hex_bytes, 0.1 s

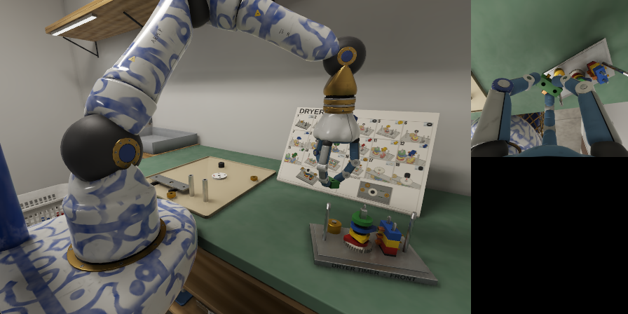R 222 186 464, 5 100 5, 25 4 -97, 27, tips 0 -25 147, 11 6 146, -22 13 147. Base. Camera 320, 0 29 96, 100 0 0

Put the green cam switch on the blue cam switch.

89E9097E3807816903EA9800800800800800800800800800800800800
